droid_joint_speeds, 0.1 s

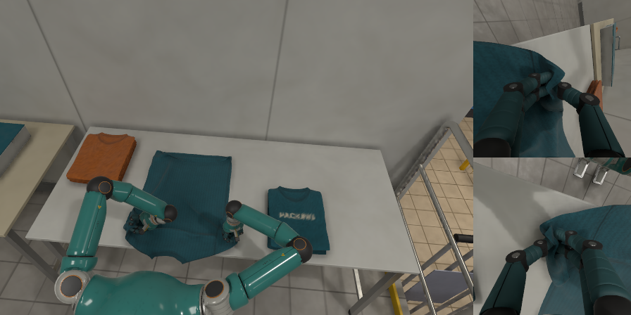R joints 99 86 -71 123 95 -83 -49, 431 -260 38, -2 0 -100, -34 94 0, 0, tips 0 -4 145, 12 9 147, -12 9 146. L joints 140 34 -122 107 -75 99 157, 432 202 61, 1 80 -60, 34 56 75, 0, tips 0 5 145, 12 -7 146, -12 -9 145. Torso joints 375. Base. Camera -235 -281 1332, 67 2 -74, 8 -100 4

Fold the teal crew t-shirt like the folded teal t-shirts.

[0.00, 0.00, 0.00, 0.00, 0.00, 0.00, 0.01, 1.00, 0.000, 0.000, 0.000, 0.000, 0.000, 0.000, 0.000, 0.000, 0.000, -0.02, 0.15, 0.15, 0.08, -0.02, -0.25, 0.01, 1.00, 0.000, 0.000, 0.000, 0.000, 0.000, 0.000, 0.000, 0.000, 0.000, 0.000, 0.000, 0.000, 0.00]
